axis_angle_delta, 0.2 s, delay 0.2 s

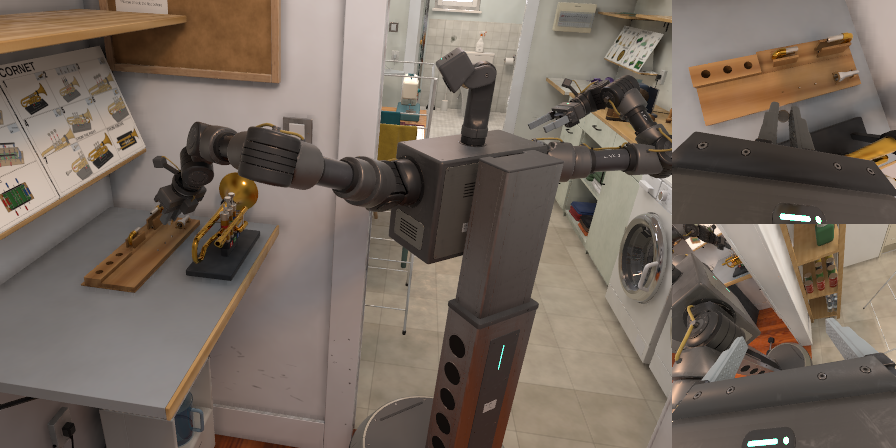R 196 -428 301, 32 81 -49, 87 -46 -18, 110. L 341 708 134, 54 25 -81, 41 -91 -1, 16. Base. Camera -888 944 699, 78 -46 -43, -49 -87 5

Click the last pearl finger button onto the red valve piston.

right position: 0.0 0.0 0.0
left position: -2.8 -8.7 5.2; rotation: -0.01 -0.07 -1.00 20.1; gripper: 0.0
base: 0.0 0.0 0.0
